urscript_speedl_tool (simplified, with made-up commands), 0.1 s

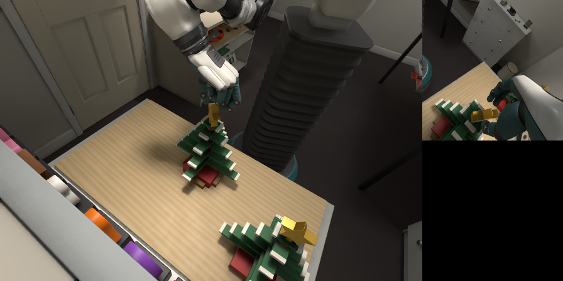R 47 325 394, 0 100 0, 95 0 -32, 34, tips 15 22 125, 23 71 125, 6 71 125, -10 41 66, -21 39 60. Base. Camera 637, 8 77 64, 99 -11 0

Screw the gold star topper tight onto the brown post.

speedl(in_tool([-0.002, 0.000, 0.050, 0.00, 0.00, 0.00]), a=5)
rq_move(166)
set_thumb([0.000, 0.000, 0.000])
set_index([0.000, 0.000, 0.000])
set_middle([0.000, 0.000, 0.000])
set_ring([0.000, 0.000, 0.000])
set_little([0.000, 0.000, 0.000])
set_base([0.000, 0.000, 0.00])
